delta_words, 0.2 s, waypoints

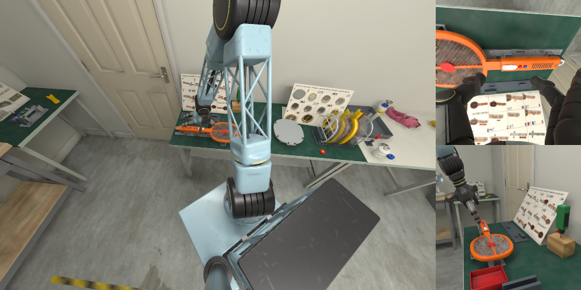R -113 755 697, -13 93 33, -98 -16 8, 88, tips 0 -57 176, 30 123 158, 0 54 178, -30 124 157. Camera 912, 0 82 57, 100 0 0

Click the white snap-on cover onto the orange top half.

R right 3 up 4 near 7 tipaway 1 open 1t500500500i500501499m500500500r500500500
